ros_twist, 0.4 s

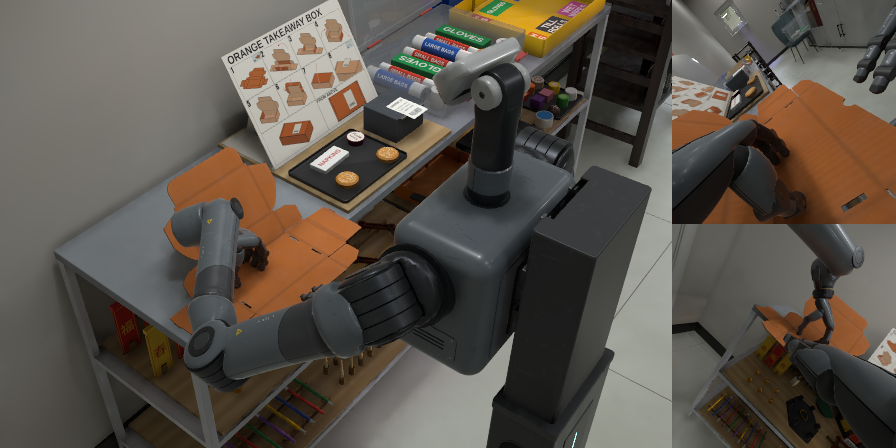R 305 19 800, 21 4 -98, 96 16 21, 28, tips 58 103 74, 33 143 97, 6 153 101, -22 144 97. L 565 26 819, 1 0 -100, 0 100 0, 51, tips 21 -14 124, 27 -81 125, 6 -80 124, -16 -80 121. Base. Camera -379 865 2002, 49 -59 -65, -78 -62 -2

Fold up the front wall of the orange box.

right_twist: {linear: {x: -0.009, y: -0.007, z: -0.022}, angular: {x: 0.01, y: -0.06, z: 0.02}}
right_gripper: {position: 0.028}
right_thumb: {thumb_x: 0.000, thumb_y: 0.000, thumb_z: 0.000}
right_index: {index_x: 0.000, index_y: 0.000, index_z: 0.000}
right_middle: {middle_x: 0.000, middle_y: 0.000, middle_z: 0.000}
right_ring: {ring_x: 0.000, ring_y: 0.000, ring_z: 0.000}
left_twist: {linear: {x: 0.000, y: -0.001, z: 0.000}, angular: {x: 0.00, y: 0.00, z: 0.00}}
left_gripper: {position: 0.051}
left_thumb: {thumb_x: -0.007, thumb_y: -0.001, thumb_z: 0.000}
left_index: {index_x: 0.000, index_y: 0.000, index_z: 0.000}
left_middle: {middle_x: 0.000, middle_y: 0.000, middle_z: 0.000}
left_ring: {ring_x: 0.000, ring_y: 0.000, ring_z: 0.000}
cmd_vel: {linear: {x: 0.000, y: 0.000}, angular: {z: 0.000}}
